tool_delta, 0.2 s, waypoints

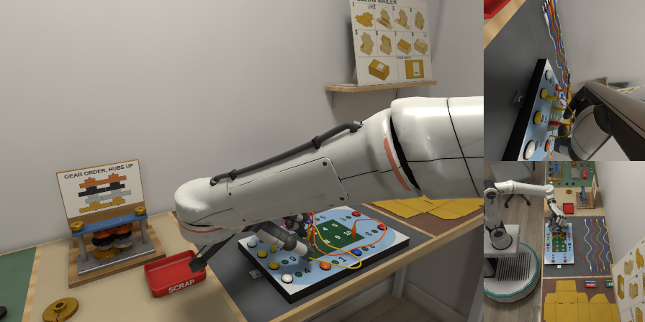R 133 359 536, 79 61 7, 1 -12 99, 5, tips 25 47 155, 25 86 157, 9 61 104, -14 57 93, -31 56 83. Base. Camera 419, -1 31 95, 100 3 0

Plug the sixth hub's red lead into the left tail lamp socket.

R491508488512507509502t500498500i500502500m499501502r500500500l501500501 B500500500
